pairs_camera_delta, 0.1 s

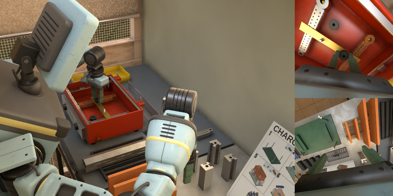R 84 189 1029, 0 85 53, -37 -49 79, 110. L -221 3 1631, -1 85 52, -75 -35 56, 29. Base. Camera 943, 0 -85 -53

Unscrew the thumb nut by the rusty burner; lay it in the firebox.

R: position x=+1 y=+0 z=+0 | L: position x=+1 y=+0 z=+1 rotation rx=+0.1 ry=-23.6 rz=-15.1 grip=-28 | base forward=+0 left=+0 turn_left=+0.0
